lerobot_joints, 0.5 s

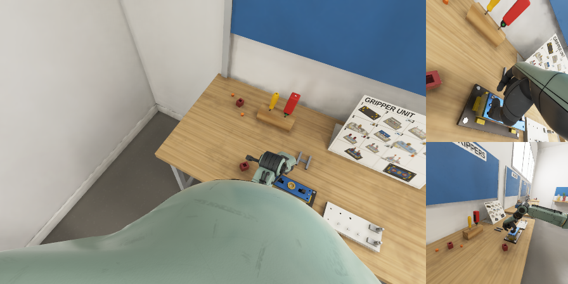R joints 17 -3 103 -16 -69 7, 507 -181 70, -15 -16 -98, 89 -46 -7, 11, tips 22 35 129, 23 78 131, 8 52 89, -13 49 79. Torso joints 828. Base. Camera 95 16 942, 49 12 -86, 24 -97 0
{"j1.pos": 17.1, "j2.pos": -2.8, "j3.pos": 102.9, "j4.pos": -16.3, "j5.pos": -68.9, "j6.pos": 7.2, "grip.pos": 9, "thumb_x.pos": 22.3, "thumb_y.pos": 35.2, "thumb_z.pos": 128.6, "index_x.pos": 23.2, "index_y.pos": 77.7, "index_z.pos": 130.9, "middle_x.pos": 8.2, "middle_y.pos": 52.4, "middle_z.pos": 89.1, "ring_x.pos": -13.4, "ring_y.pos": 48.6, "ring_z.pos": 79.4, "t1.pos": 827.7, "forward.pos": 0.0, "left.pos": 0.0, "turn_left.pos": 0.0}

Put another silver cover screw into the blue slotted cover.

{"j1.pos": 30.4, "j2.pos": -3.2, "j3.pos": 107.6, "j4.pos": -8.4, "j5.pos": -70.3, "j6.pos": -7.2, "grip.pos": 14, "thumb_x.pos": 22.3, "thumb_y.pos": 31.6, "thumb_z.pos": 128.7, "index_x.pos": 22.9, "index_y.pos": 81.0, "index_z.pos": 130.9, "middle_x.pos": 8.2, "middle_y.pos": 52.4, "middle_z.pos": 89.3, "ring_x.pos": -13.3, "ring_y.pos": 48.6, "ring_z.pos": 79.5, "t1.pos": 827.7, "forward.pos": -0.1, "left.pos": 0.0, "turn_left.pos": 0.0}
